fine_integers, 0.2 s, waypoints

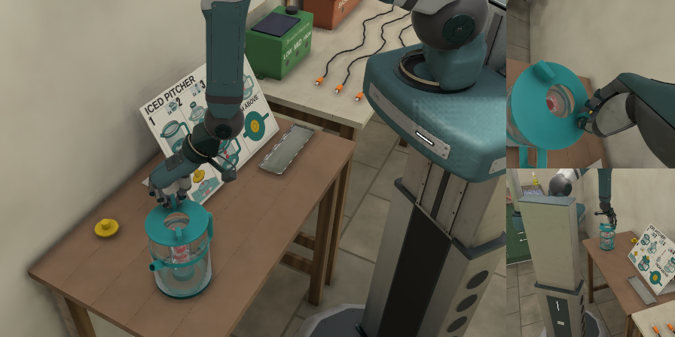R 496 -207 202, -4 -20 -98, 98 -19 0, 4, tips 16 37 124, 22 56 125, 4 56 125. Base. Camera 679 581 974, -32 -68 -65, -90 43 0
49562,-20658,20187,23188,19146,-2364,426,1554,3693,12440,2202,5610,12537,383,5628,12533,0,0,0

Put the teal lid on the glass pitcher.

49730,-20625,19380,23022,19052,-2207,0,1735,5784,11568,2040,4237,11946,434,4847,12159,9,-1,1
